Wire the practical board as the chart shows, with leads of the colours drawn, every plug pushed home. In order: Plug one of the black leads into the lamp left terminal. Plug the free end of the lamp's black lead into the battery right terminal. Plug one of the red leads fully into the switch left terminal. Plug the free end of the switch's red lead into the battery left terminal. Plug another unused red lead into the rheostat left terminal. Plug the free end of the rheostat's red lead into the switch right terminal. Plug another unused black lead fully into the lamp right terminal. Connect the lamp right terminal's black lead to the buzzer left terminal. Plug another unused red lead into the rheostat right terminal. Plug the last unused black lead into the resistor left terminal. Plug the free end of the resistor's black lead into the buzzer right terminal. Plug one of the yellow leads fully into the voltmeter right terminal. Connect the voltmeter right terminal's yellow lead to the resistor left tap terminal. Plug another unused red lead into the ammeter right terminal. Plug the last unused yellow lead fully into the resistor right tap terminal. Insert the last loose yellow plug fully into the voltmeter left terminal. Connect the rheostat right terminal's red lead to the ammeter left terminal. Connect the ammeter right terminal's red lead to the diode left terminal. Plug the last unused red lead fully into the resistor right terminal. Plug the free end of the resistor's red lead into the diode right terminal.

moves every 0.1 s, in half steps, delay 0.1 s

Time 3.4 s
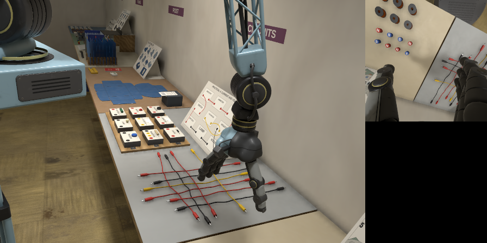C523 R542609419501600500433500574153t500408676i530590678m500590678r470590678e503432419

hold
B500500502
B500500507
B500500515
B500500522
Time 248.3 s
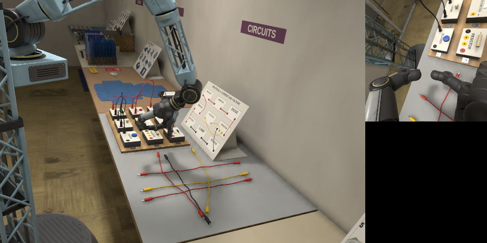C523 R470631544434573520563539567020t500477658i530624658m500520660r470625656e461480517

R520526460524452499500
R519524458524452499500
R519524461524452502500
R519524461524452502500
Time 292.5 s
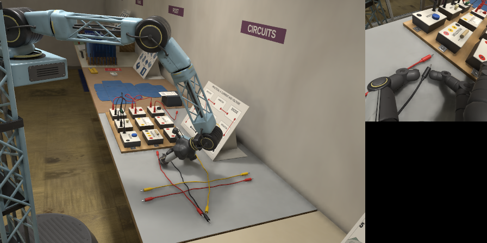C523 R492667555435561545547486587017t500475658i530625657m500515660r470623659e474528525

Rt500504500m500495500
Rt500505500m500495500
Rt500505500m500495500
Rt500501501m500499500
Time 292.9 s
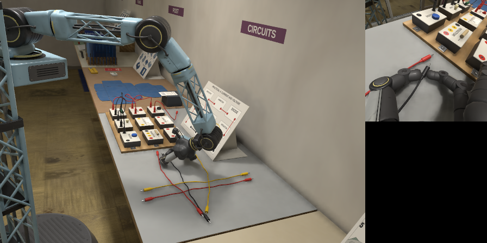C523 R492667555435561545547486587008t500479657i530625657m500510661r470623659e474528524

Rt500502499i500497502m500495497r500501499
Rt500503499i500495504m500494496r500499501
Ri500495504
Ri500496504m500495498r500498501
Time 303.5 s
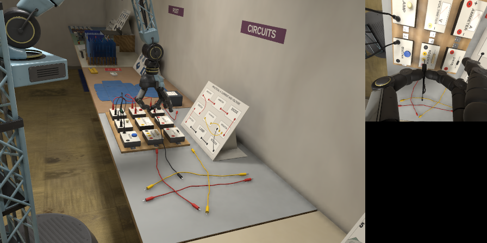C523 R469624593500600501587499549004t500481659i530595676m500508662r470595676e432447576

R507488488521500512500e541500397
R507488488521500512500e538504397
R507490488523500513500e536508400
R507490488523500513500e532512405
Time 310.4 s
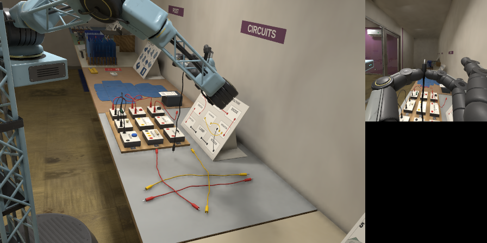C523 R506550547454475585588500548004t500481659i530593677m500508662r470593677e448500466

R482534534
R470534558500500497500
R462532575
R457532581t500511493m500483489
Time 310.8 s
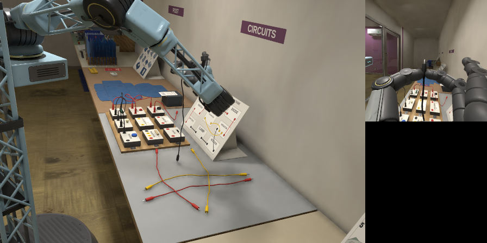C523 R501558555453475585588499548004t500481659i530595677m500508662r470595677e450502469

R454538581497500500500t500513492m500481487r500500499
R454544578494500498500t500514491i500500499m500479485
R453550573493500496500t500516490m500476483
R451554569491500495500t500517489m500474481
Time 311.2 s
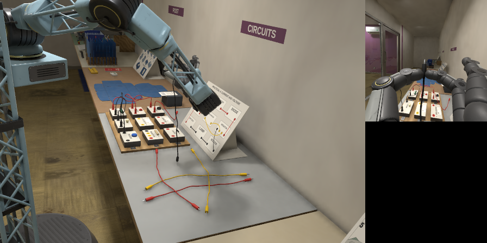C523 R492566572453476585588499548004t500481659i530594676m500508662r470595676e453503473

R451560563488500493500t500518489m500473480
R452562559482500490500
R455568551475500487500t500518488
R459574544468498482500
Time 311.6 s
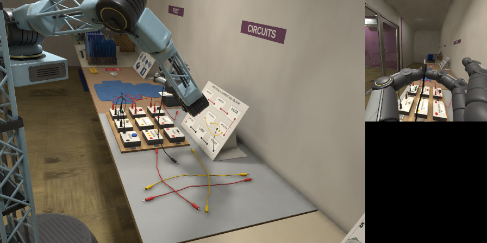C523 R482580586452487587587499548004t500481659i530595676m500508662r470595676e456503478

R465578533458496476500
R469580529449496471500
R472578521443498469500
R473572517443498466500
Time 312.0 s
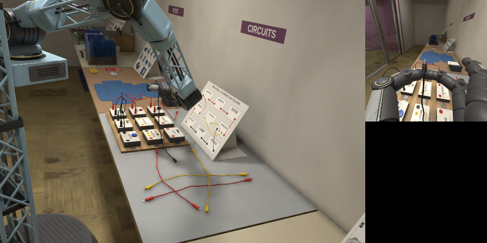C523 R475598593451521584586500550004t500481659i530595676m500508662r470595676e457489489

R479560513441496464500
R483548512441496464500
R487538510440498463500
R486532507441500464500e461398616
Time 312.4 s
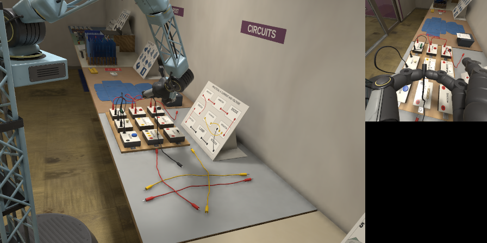C523 R471611595460563566585500552003t500481659i530595676m500508662r470595676e453467511

R489526507447500470500e464422600
R491522505455498473500e469442597
R492520506459498477500e470450605
R491518508465500479500e472460604
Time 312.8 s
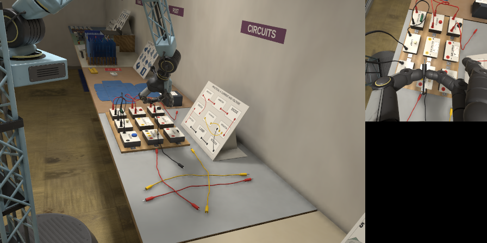C523 R469617595476589539586501552004t500481659i530595676m500508662r470595676e447455530

R492514506471500481500e474470598
R493514505473498486500e474476598
R495514503475498487500e472480604
R492516506475500487500e469484607
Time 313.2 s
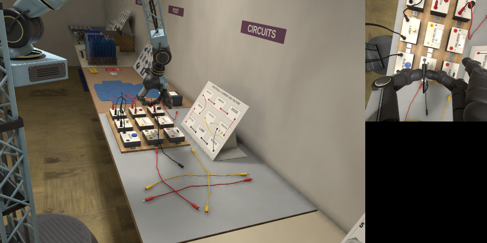C523 R469621596487597521586501552004t500481659i530595676m500508662r470595676e442450549

R493514505477500487500e466488604
R493512505477500487500e464492603
R493512505476500488500e462496603
R493512505478500489500
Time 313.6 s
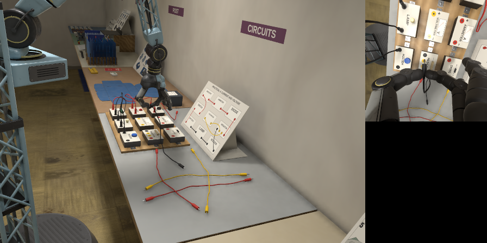C523 R468623597496600506586500551004t500481659i530595676m500508662r470595676e436448568

R493514505479500488500
R495514503479500488500e453510607
R493514505476500488500e452516603
R493514505476500488500e449520603
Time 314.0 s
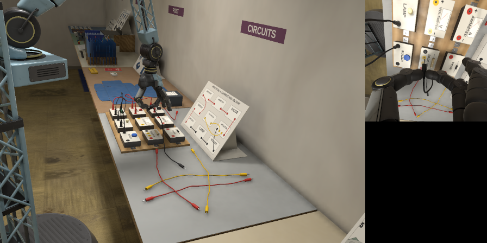C523 R467626598504600492586501551004t500481659i530595676m500508662r470595676e427450588

R493512505477500487500e444524602
R493512505477500487500e444528599
R495514503476500488500e445534595
R495516506475498487500e440542598
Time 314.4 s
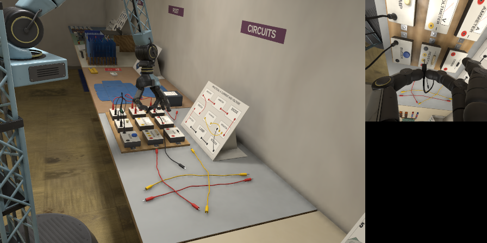C523 R466628599512597477586501551004t500481659i530595676m500508662r470595676e417455607

R492520506472500484500e436552603
R492522506470500483500e433560603
R495522506468500482500e435566597
R494530508465500479500e439582595
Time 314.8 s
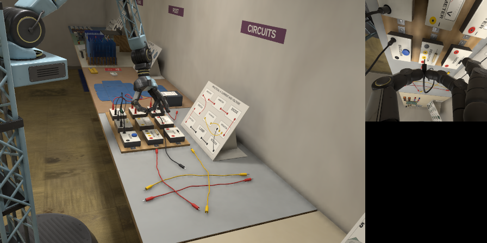C523 R465632600522589460586502551004t500481659i530595676m500508662r470595676e405466626

R492544509458502476500e445608598
R495552509458502476500e453622591
R498552509465502479500e462616575
R497542503476502485500e472592552
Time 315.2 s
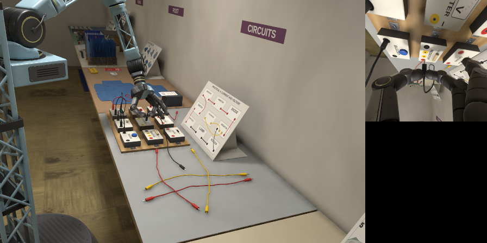C523 R464640602533571438587502549004t500481659i530595676m500508662r470595676e397487643

R497532500486500491500e483560530
R500520500t500517489i500499501m500474481r500499501e494532513
Rt500515490m500477483e499512504
Rt500512493i500496502m500482488r500496502
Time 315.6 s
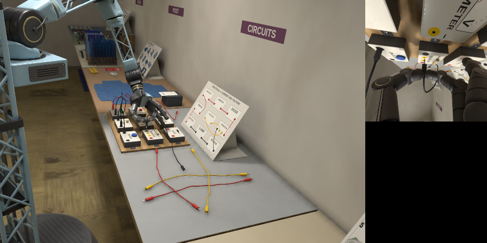C523 R464646602536564432588501548004t500481659i530595676m500508662r470595676e395496647

Rt500509494m500486491
Ri500499500r500499500
hold
R500504500498500499500
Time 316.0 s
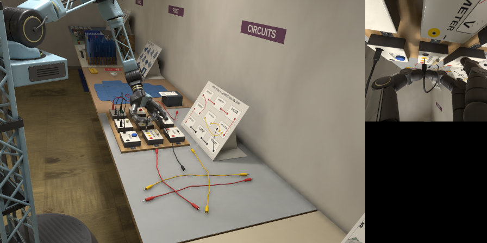C523 R464646602537564432587501549004t500481659i530592677m500508662r470592677e395496647

R500512500497500495500i500502499r500502499
R502516501
R502512501
R500506500
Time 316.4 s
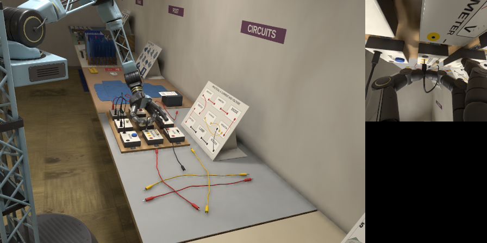C523 R465648603538562431587500548004t500481659i530593676m500508662r470594676e393500649

hold
hold
hold
R501500498
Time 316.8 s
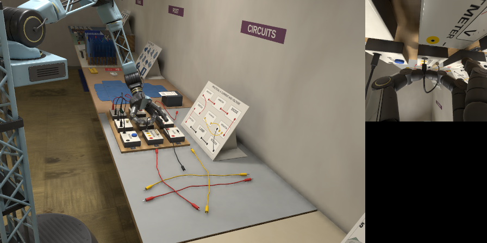C523 R464649603538562431587500548004t500481659i530594676m500508662r470594676e393500649

hold
hold
R500502500
R501504498
R501506498
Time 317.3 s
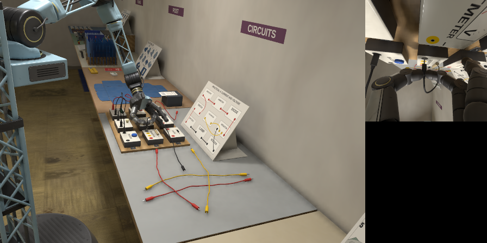C523 R465649602538562431587500549004t500481659i530594676m500508662r470594676e393500649

R501508498
R500510500
R498510499t500510494i500501500m500484490
R498508499t500512493m500482488r500501500
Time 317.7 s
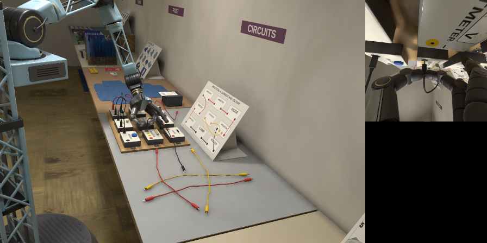C523 R465651602538562431587500548004t500481659i530594676m500508662r470594676e394502649

Rt500513492m500480486
Rt500515491m500477484
Rt500516490m500475482
Rt500518488m500473479
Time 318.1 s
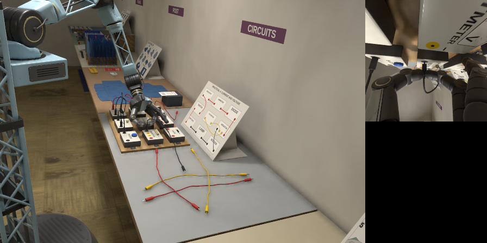C523 R465651602538562431587500548004t500481659i530595676m500508662r470595676e394502649

R500504500m500473480
R500506500
R500512500
R500516497
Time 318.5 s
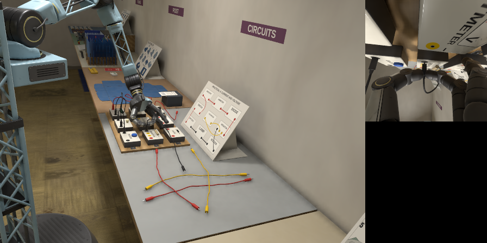C523 R465652602538562431587500548004t500481659i530595676m500508662r470595676e394503650

R500518497
R501520498500500500500
R501516498
R501512498
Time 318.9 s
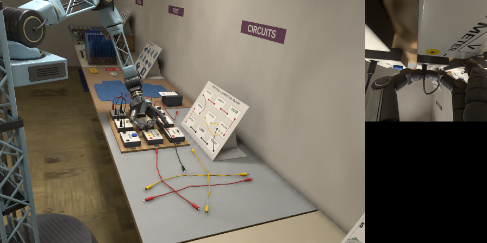C523 R465654602538561431588500548004t500481659i530595676m500508662r470595676e394505650

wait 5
Rt500517489m500474481
Rt500508495m500487492
Rt500499500m500499500
Rm500501500
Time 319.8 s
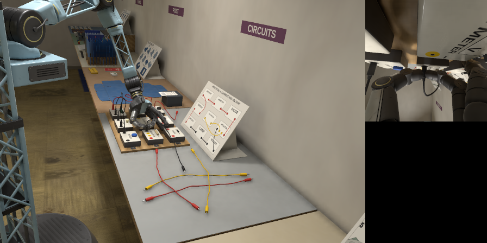C523 R465654602538562431588500548004t500481659i530595676m500508662r470595676e394505650

R500506497t500499500
Rt500499500m500502500
Rt500498500m500502500
Rt500495500i500504498m500507500r500504498
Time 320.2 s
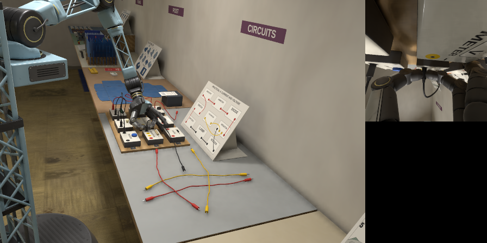C523 R465655602538562431587500548006t500480659i530595676m500509662r470595676e394506650

Rt500493500i500516492m500512499r500516491
Rt500491500i500517491m500513499r500520489
Rt500490500i500516490m500512499r500520488
Rt500489500i500513491m500511500r500514489
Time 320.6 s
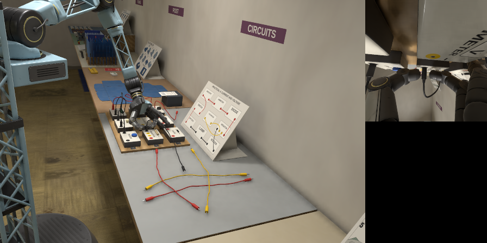C523 R465655602538562431587500548025t500473659i530610669m500521661r470612667e394506650

Rt500489504i500512490m500511499r500508493
Rt500488510i500511491m500511504
Rt500488514i500506494m500512509r500503497
Rt500488514i500506494m500510513
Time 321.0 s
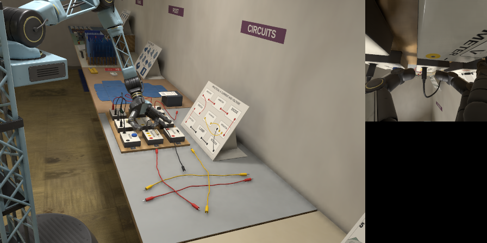C523 R465655602538562431588500548052t500459665i530623658m500534663r470618662e394506650

Rt500489509m500507512
Rt500489504i500503497m500508508r500504497
Rt500489501i500501500m500517507r500505496
Rt500487499i500498502m500525505
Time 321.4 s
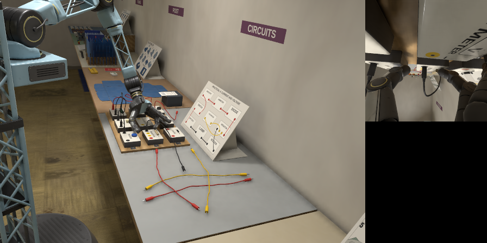C523 R465654602539562431587499549069t500448676i530627654m500540675r470617663e393506651

Rt500483499m500530504r500505496
Rt500482498i500498502m500529501r500505496
Rt500481498m500516499
Rt500480498m500496499
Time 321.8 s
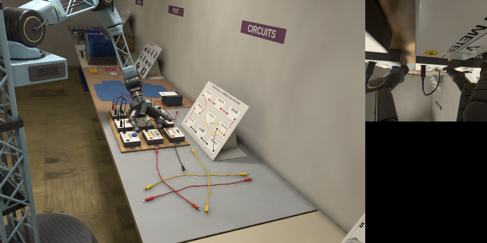C523 R466654602539561431587500549104t500443676i530625656m500571679r470623659e394506650

Rt500478497m500489499
Rt500477497
Rt500475497
R490502497t500474497
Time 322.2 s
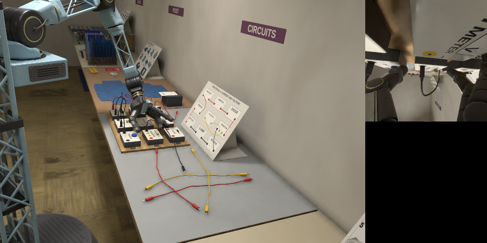C523 R466654603538561431587501549097t500441675i530625656m500562678r470625657e395506650

R487496500t500473496i500499501m500499500
R484486507t500472496
R482474516t500485498
R484464526t500509502
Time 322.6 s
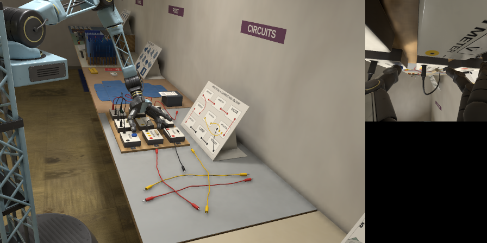C523 R464652604538562431587500549120t500418673i530624657m500561678r470625657e392502650

R483460527503502503500t500517503
R480458525508502506500t500516502
R477460515514502511500t500511501
R475464502520504517500
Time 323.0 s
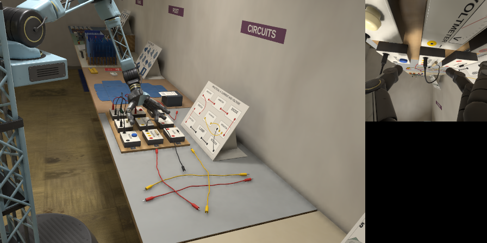C523 R459644609536566434588501548105t500433676i530624657m500561678r470625657e391490646

R471466494526504522500
R470470489531504528500
R472470484533504530500
R473470483534506531500
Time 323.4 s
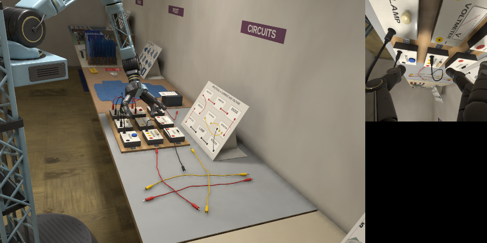C523 R453637608523582447588506547101t500437676i530624657m500561678r470625657e402470631

R470472483534506531500e573418389
R472472484533506530500e564432394
R473476486531506525500e561444398
R477474487528506523500e562452393
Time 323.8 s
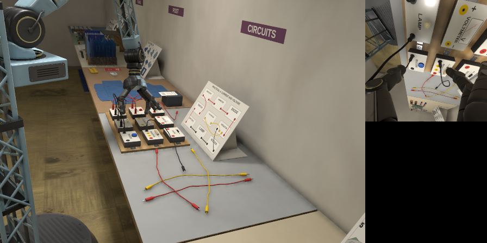C523 R446632606504594468587512547101t500437676i530624657m500561678r470625657e414455610

R477466487525504523500e552454390
R476452488523504522500e536450390
R476436488517504517500
R478424489510502510500
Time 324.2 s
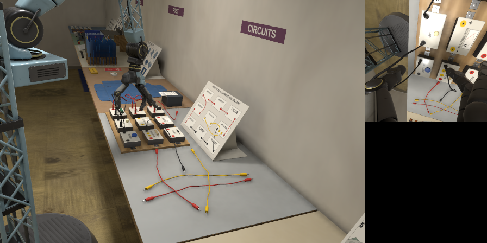C523 R441624603491598484586516548101t500437676i530624657m500561678r470625657e420444590

R481414492
R479412493
R484418494
R487432494500500503500
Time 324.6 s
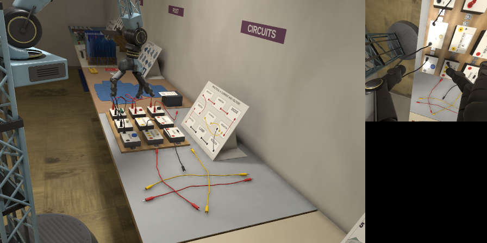C523 R437606602488598487586517548101t500437676i530624657m500561678r470625657e409431578

R493452496
R494470498
R496486499
R500494500
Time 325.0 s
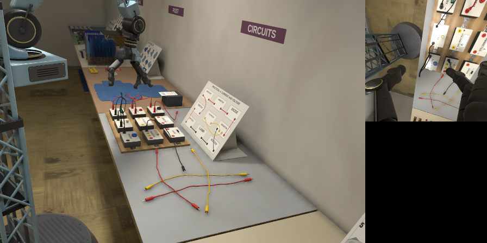C523 R435596601487598487586517548101t500437676i530624657m500561678r470625657e404427573

hold
hold
hold
hold
